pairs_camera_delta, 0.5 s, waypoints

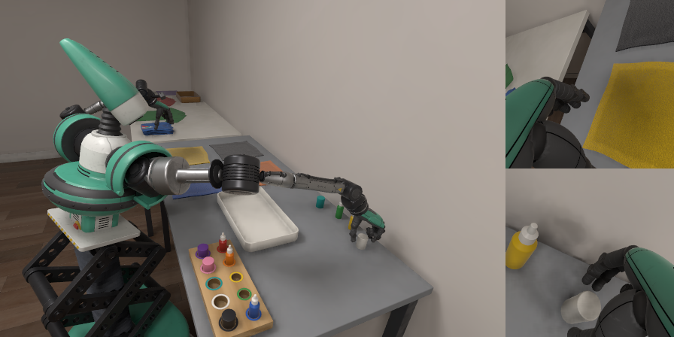R 367 230 934, -6 91 41, 98 -2 18, 52, tips 15 13 125, 24 80 125, 7 80 126, -10 40 66, -21 39 60. L -454 -225 1439, -4 90 43, -43 37 -82, 96, tips 15 12 123, 21 -106 124, 4 -106 125, -13 -107 122, -28 -104 102. Base. Camera 1446, 5 -90 -43

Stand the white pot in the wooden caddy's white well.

R: position x=-1 y=+0 z=+0 rotation rx=-0.1 ry=+0.1 rz=-0.3 grip=-11 thumb thumb_x=+0 thumb_y=+6 thumb_z=+0 index index_x=+0 index_y=-5 index_z=+0 middle middle_x=+0 middle_y=-6 middle_z=+0 ring ring_x=+0 ring_y=+0 ring_z=+0 little little_x=+0 little_y=+0 little_z=+0 | L: position x=+0 y=+0 z=+0 | base forward=+0 left=+0 turn_left=+0.0
